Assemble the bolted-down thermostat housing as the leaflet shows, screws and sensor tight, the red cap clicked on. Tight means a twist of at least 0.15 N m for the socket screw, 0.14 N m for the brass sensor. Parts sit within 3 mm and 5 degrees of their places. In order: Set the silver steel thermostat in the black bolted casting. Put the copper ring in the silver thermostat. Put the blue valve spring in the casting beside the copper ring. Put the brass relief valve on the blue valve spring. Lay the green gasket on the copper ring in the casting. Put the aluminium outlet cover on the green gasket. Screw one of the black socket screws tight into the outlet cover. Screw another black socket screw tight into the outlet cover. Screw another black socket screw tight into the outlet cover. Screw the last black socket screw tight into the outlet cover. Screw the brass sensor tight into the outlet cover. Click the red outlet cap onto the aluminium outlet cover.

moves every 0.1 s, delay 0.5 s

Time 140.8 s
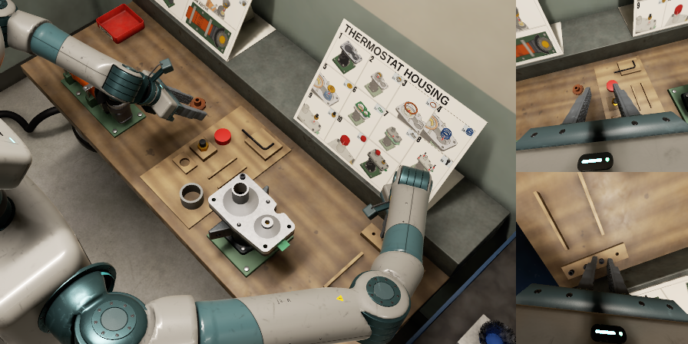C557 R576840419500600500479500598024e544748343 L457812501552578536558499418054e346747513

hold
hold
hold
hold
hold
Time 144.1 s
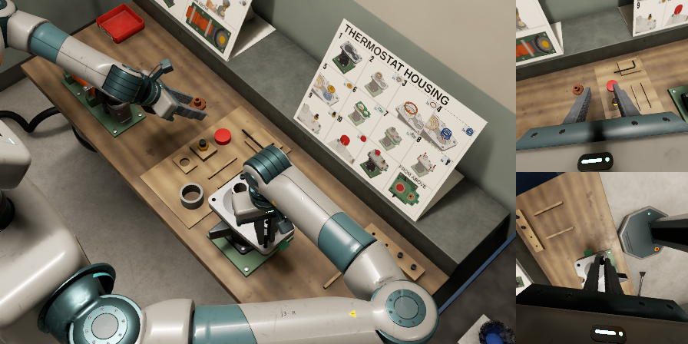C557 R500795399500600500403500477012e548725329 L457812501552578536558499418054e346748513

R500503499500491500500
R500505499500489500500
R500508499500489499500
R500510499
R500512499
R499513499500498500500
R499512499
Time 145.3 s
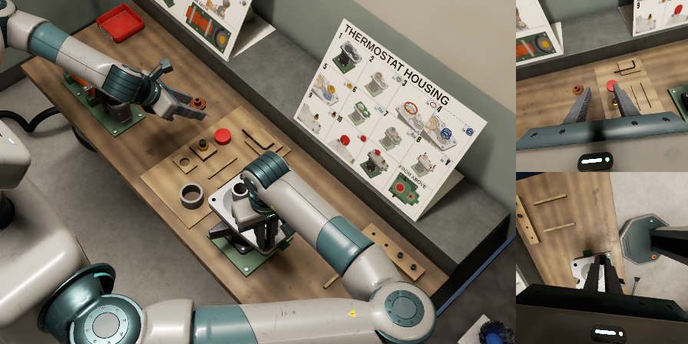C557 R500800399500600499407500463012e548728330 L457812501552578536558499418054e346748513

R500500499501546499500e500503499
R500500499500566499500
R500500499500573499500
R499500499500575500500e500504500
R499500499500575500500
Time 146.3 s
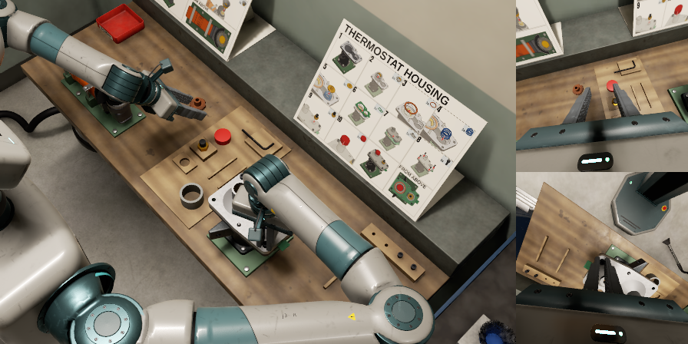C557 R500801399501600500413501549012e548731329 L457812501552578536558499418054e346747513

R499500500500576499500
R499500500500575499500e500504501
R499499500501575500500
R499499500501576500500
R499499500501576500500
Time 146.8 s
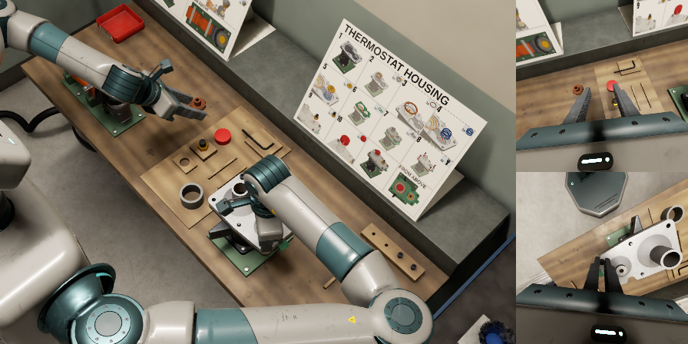C557 R500801399500600500508500600012e548733329 L457811501552578536558499418054e346748513

R499499500500576499500
R499499501500576499500e500505501
R499499501500576499500
R499499501501576499500
R500499501501576499500
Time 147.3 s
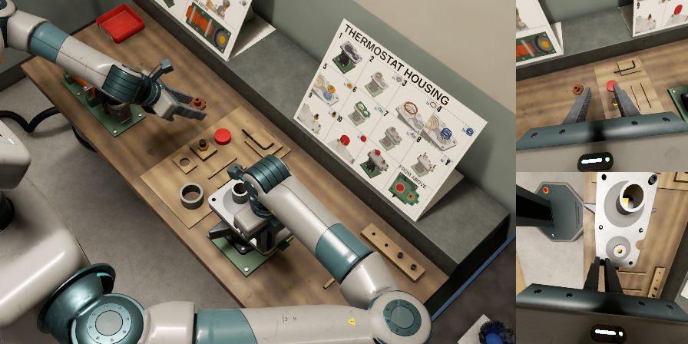C557 R500801399500600499590500544012e548735329 L457811501552578536558499418054e346747513

R500499501501576499500e499506500
R500499501501576499500
R500499501500576499500
R500499501500574499500e499506502
R500499500500557499500
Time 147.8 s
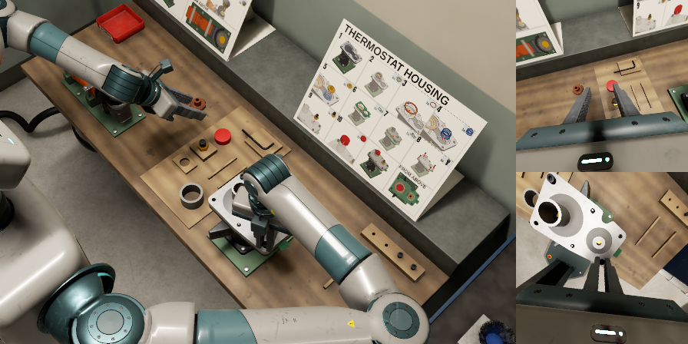C557 R500801399500600499583500445012e547737329 L457811501552578536558499418054e346747513

R500499500500533499510
R500499500500497500506
R500499500500464500500
R500499499500441500500e501493501
R500499498500429500500
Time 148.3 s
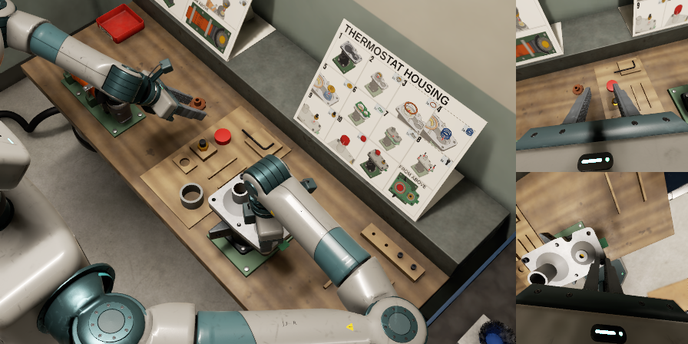C557 R500802399500600500506500400012e547740329 L457811501552578536558499418054e346747512

R499499498500425500500
R499499499500425501500
R499499500500424501500e501494501
R499500499500424501500
R500500499501424501500
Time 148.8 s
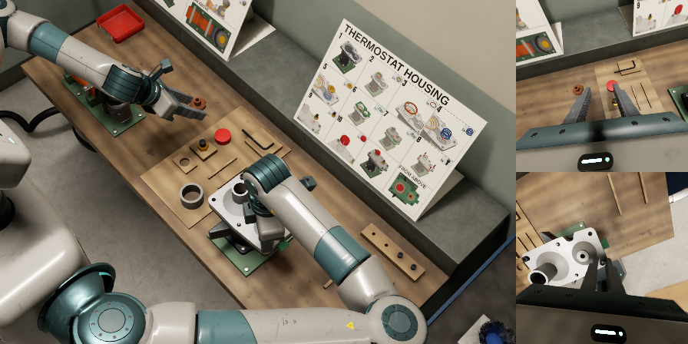C557 R500801399501600499537499407018e547738329 L457811501552578536558499418054e346747513

R500499499501424501500e501493498
R500499499501425501500
R499499499500424500500
R499499499500424500500
R499499500500424500500e501493502
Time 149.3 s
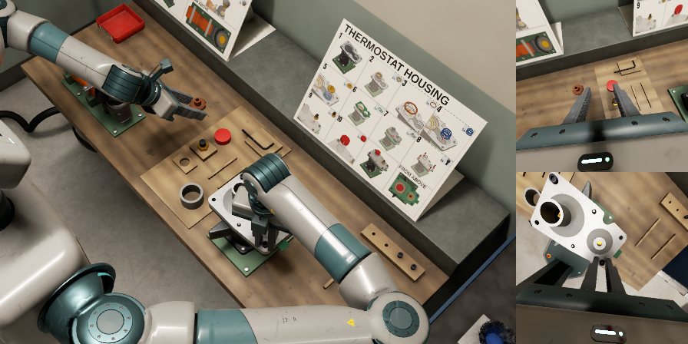C557 R500802399500600499597499475018e547737329 L457812501552578536558499418054e346748513

R499499499500424500500
R499499499500424500500
R499499499500424501500
R500499499500425501500
R500499499500425501500e500494501
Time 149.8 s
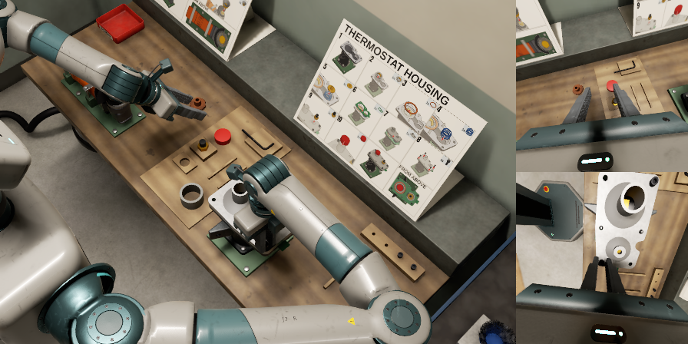C557 R500802399500600500571500571018e548735329 L457811501552578536558499418054e346747513

R500499499500424500500
R500499499500424500500
R499500499500424500500
R499500499500424500500e500495502
R499499499500424500500
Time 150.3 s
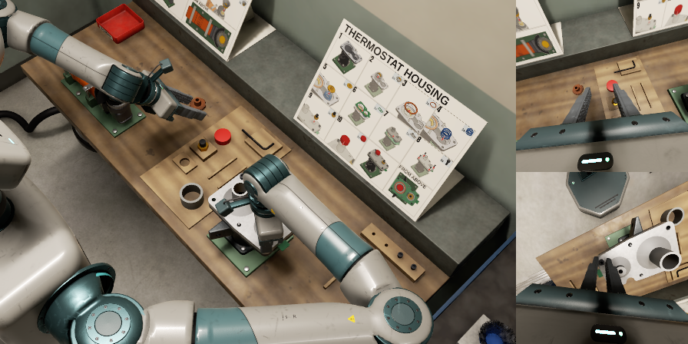C557 R500801399500600500475500597018e548733329 L457812501552578536558499418054e346748513

R499499499500424500500
R499499499500439500500
R500499499500461500482
R500499499500496500500
R500499499500530500500e500501500
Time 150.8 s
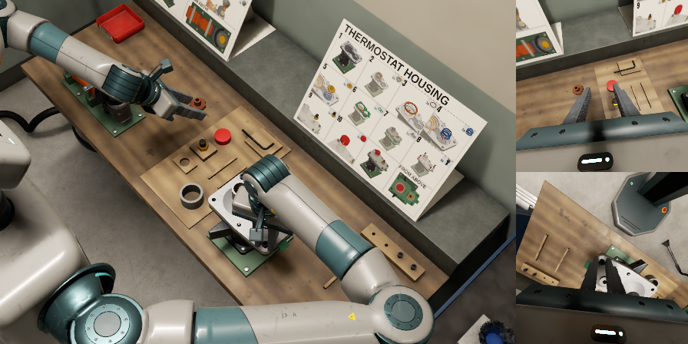C557 R500802399500600500404500528018e548731329 L457811501552578536558499418054e346748513

R500499499500556500500
R500499499500569500500
R500499499500574500500e500504499
R499499499500575499500
R499499499500576499500
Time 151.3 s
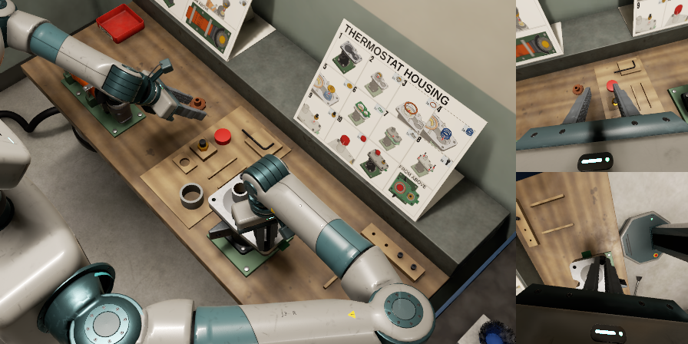C557 R500802399500600500403500476012e548729330 L457812501552578536558499418054e346747512

R499499499500576499500e500503501
R499499499500576500500
R499499499500576500500
R498499500500576500500
R498499500500576499500
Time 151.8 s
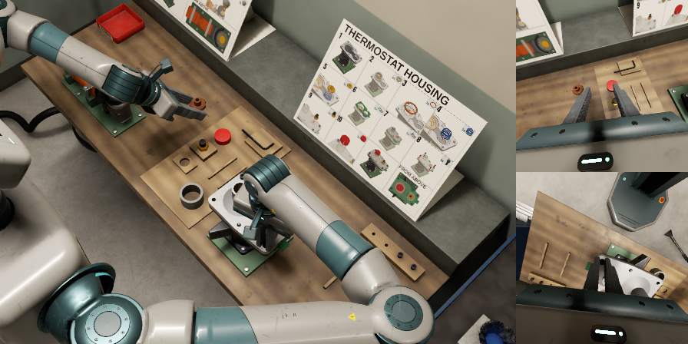C557 R500802399500600500419501559012e548731329 L457812501552578536558499418054e346747513

R498499500500576499500e500505501
R498499500501576499500
R498499501501576500500
R499499501501576500500
R499499501501576500500e499504500
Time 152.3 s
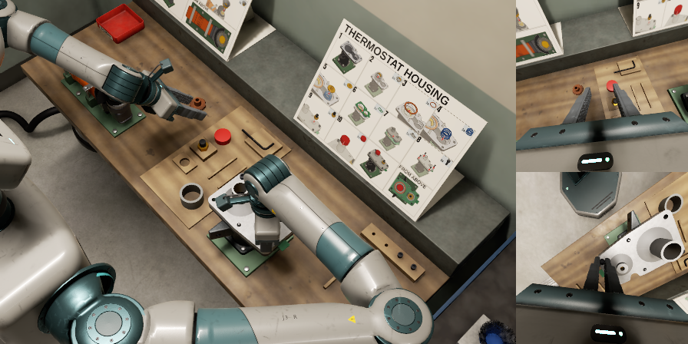C557 R500802399500600499510501599012e548733329 L457811501552578536558499418054e346747513

R499499501501576499500
R499499501501576499500
R499499501501576499500
R500499501501575499500
R500499501500575499500e499504502
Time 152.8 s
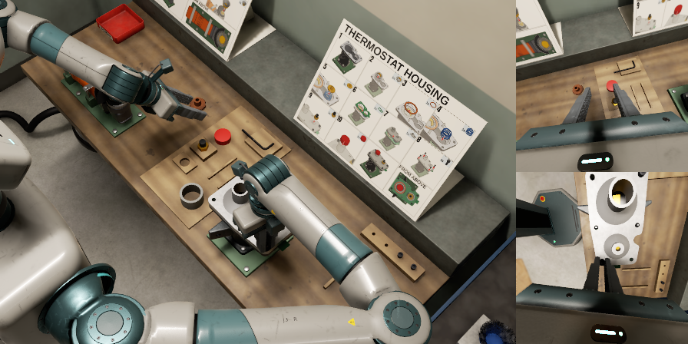C557 R500802399500600499591500541012e548735329 L457811501552578536558499418054e346747513

R500499501500576499500
R500499501500576499500
R500499501500576499500
R500499501500565499500
R500499500500544499500
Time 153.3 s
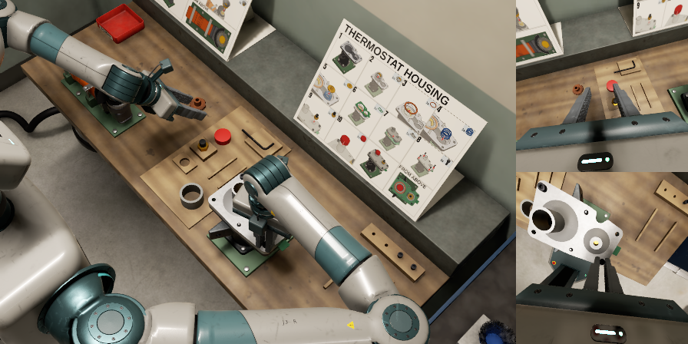C557 R500802399500600500576500435012e547738329 L457811501552578536558499418054e346748513

hold
hold
hold
hold
R501499500501477500510e500494501
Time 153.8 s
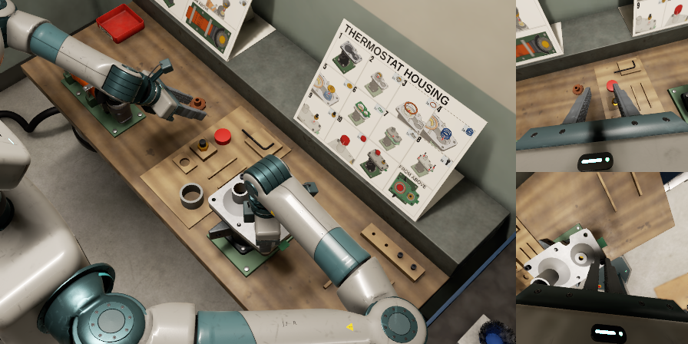C557 R500802399500600499498499400012e547740329 L457811501552578536558499418054e346747513

R501499500501454500506
R500499499500434500500
R499499499500427500500
R499499499500425500500
R498499499500424501500e501494501
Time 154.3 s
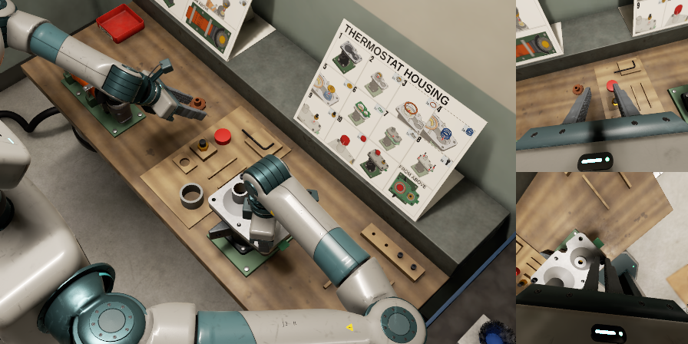C557 R500802399500600499485499401013e547741329 L457811501552578536558499418054e346747513

R499499499500424501500
R500499499500424501500
R500499499501425500500e501493499
R500499499501425500500
R499499499501424500500
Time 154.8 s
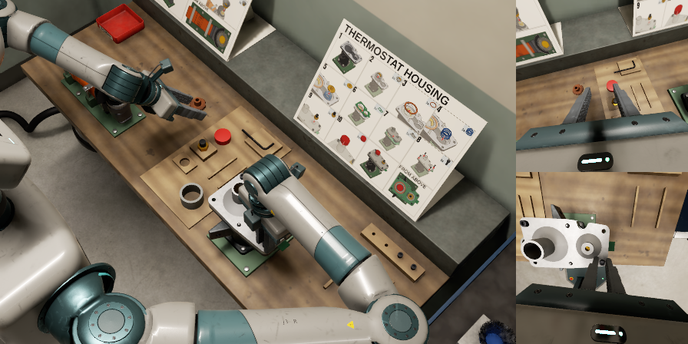C557 R500802399500600499574499433018e547738329 L457812501552578536558499418054e346747513

R499500499500424501500
R499499499500424501500e500495501
R500499499500424500500
R500499499500424500500
R499499499500424500500e500494503
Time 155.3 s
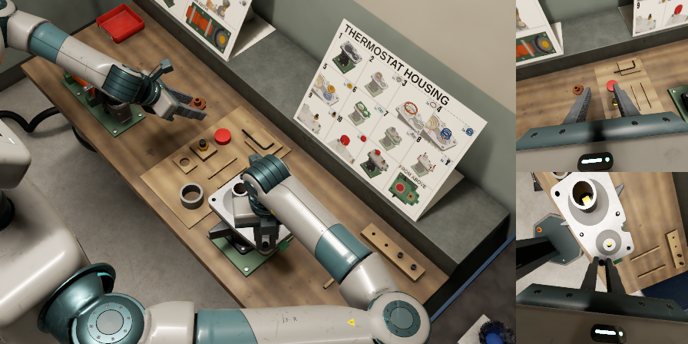C557 R500802399501600500595499530018e548735329 L457811501552578536558499418054e346747513

R499499499500424500500
R499499500500424501500
R500499499500424501500e500494501
R500499499500424500500
R500499499500424500500
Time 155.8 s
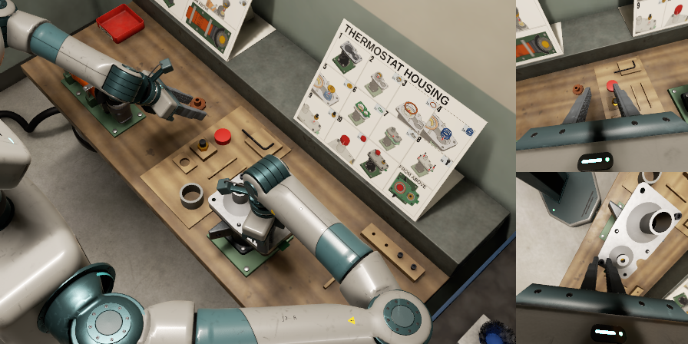C557 R500802399501600500522500597018e548733329 L457812501552578536558499418054e346747513

R499499499500424500500e500494503
R499499499500425500500
R499500499500425500500
R499500499500426500500
R499499499500443500500e500496502
